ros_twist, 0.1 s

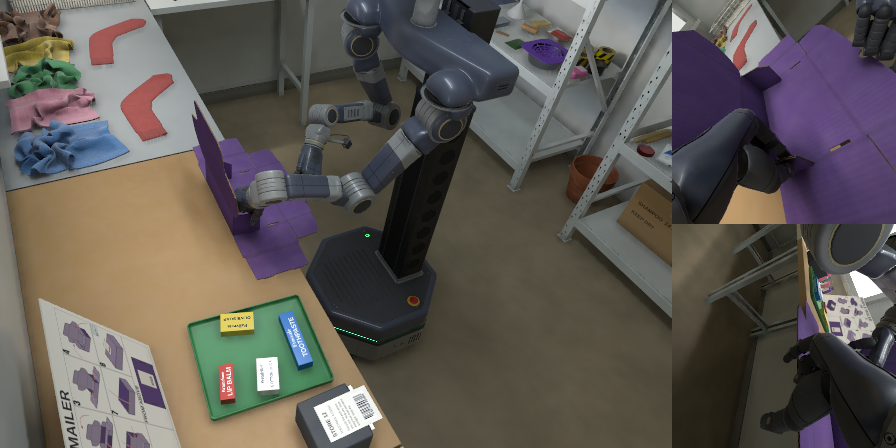R 353 8 -10, 48 0 -88, 27 95 14, 51, tips 15 1 125, 17 91 125, 6 43 74, -10 40 66, -21 39 60. L 541 110 49, 6 0 -100, -9 100 -1, 0, tips 13 -36 124, 17 -46 124, 6 -45 63, -10 -43 56, -22 -42 51. Base. Camera 884 1058 1087, -38 -59 -72, -89 45 10

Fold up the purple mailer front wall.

right_twist: {linear: {x: 0.041, y: 0.003, z: 0.097}, angular: {x: -0.01, y: 0.23, z: 0.00}}
right_gripper: {position: 0.052}
right_thumb: {thumb_x: 0.000, thumb_y: 0.000, thumb_z: 0.000}
right_index: {index_x: -0.010, index_y: -0.003, index_z: 0.005}
right_middle: {middle_x: 0.000, middle_y: 0.000, middle_z: 0.000}
right_ring: {ring_x: 0.000, ring_y: 0.000, ring_z: 0.000}
right_little: {little_x: 0.000, little_y: 0.000, little_z: 0.000}
left_twist: {linear: {x: 0.000, y: 0.000, z: 0.000}, angular: {x: 0.00, y: 0.00, z: 0.00}}
left_gripper: {position: 0.000}
left_thumb: {thumb_x: 0.000, thumb_y: 0.000, thumb_z: 0.000}
left_index: {index_x: 0.000, index_y: 0.000, index_z: 0.000}
left_middle: {middle_x: 0.000, middle_y: 0.000, middle_z: 0.000}
left_ring: {ring_x: 0.000, ring_y: 0.000, ring_z: 0.000}
left_little: {little_x: 0.000, little_y: 0.000, little_z: 0.000}
cmd_vel: {linear: {x: 0.000, y: 0.000}, angular: {z: 0.00}}
